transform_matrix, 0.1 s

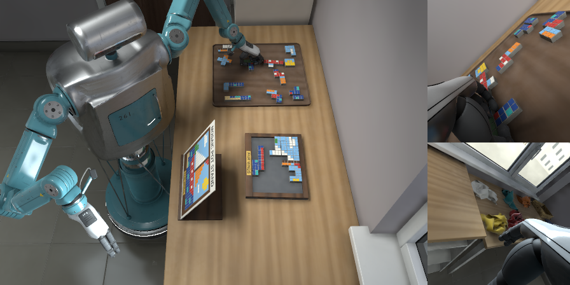R 474 -329 230, 0 0 -100, 100 0 0, 96, tips 15 -12 123, 21 106 124, 4 106 125. L 83 642 8, 0 0 -100, -61 -79 0, 17, tips 17 -25 107, 17 -69 108, 6 -44 74. Base. Camera 1015 -354 1299, -45 36 -82, 65 76 -2
right matrix: -0.001 1.000 0.000 0.474 1.000 0.001 -0.001 -0.329 -0.001 0.000 -1.000 0.230; gripper: 0.096; thumb: 0.015 -0.012 0.123; index: 0.021 0.106 0.124; middle: 0.004 0.106 0.125
left matrix: 0.794 -0.607 -0.001 0.083 -0.607 -0.794 0.003 0.642 -0.003 -0.002 -1.000 0.008; gripper: 0.017; thumb: 0.017 -0.025 0.107; index: 0.017 -0.069 0.108; middle: 0.006 -0.044 0.074
base: 0.000 0.000 0.000

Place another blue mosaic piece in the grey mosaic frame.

right matrix: 0.000 1.000 0.000 0.474 1.000 0.000 -0.001 -0.330 -0.001 0.000 -1.000 0.230
left matrix: 0.794 -0.607 -0.001 0.084 -0.607 -0.794 0.003 0.642 -0.003 -0.002 -1.000 0.008; gripper: 0.012; thumb: 0.017 -0.030 0.107; index: 0.018 -0.064 0.108
